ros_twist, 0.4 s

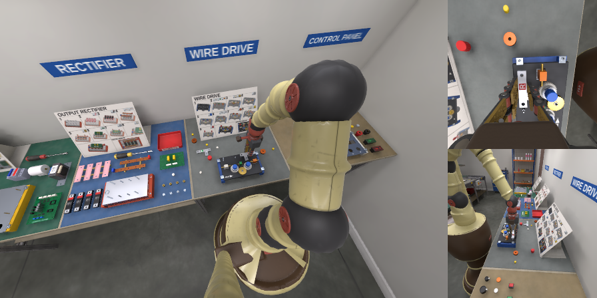R 437 -74 942, 0 1 -100, -100 1 0, 19. Base. Camera 42 175 1730, 50 -12 -86, -23 -97 0

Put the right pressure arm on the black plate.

twist: {linear: {x: 0.000, y: -0.001, z: -0.020}, angular: {x: 0.00, y: 0.00, z: 0.00}}
gripper: {position: 0.010}
cmd_vel: {linear: {x: 0.000, y: 0.000}, angular: {z: 0.000}}
